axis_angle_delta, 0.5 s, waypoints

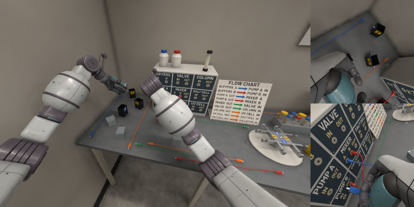R 855 -74 999, 70 27 -66, -4 -91 -41, 0, tips 25 49 133, 28 66 135, 9 54 89. L 890 135 1056, -6 -88 -47, -50 -38 78, 7, tips 24 -39 134, 26 -78 135, 8 -55 92. Base. Camera 222 -6 1414, 81 -6 -58, -7 -100 0

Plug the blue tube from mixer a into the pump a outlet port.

right position: 3.9 -2.2 -4.9; rotation: 0.27 -0.07 -0.96 21.0; thumb: 0.0 0.4 -0.2; index: 0.0 -0.3 -0.2; middle: 0.0 0.0 0.0
left position: 0.0 0.0 0.0; gripper: 0.7; thumb: 0.0 0.0 0.0; index: 0.0 0.0 0.0; middle: 0.0 0.1 0.0
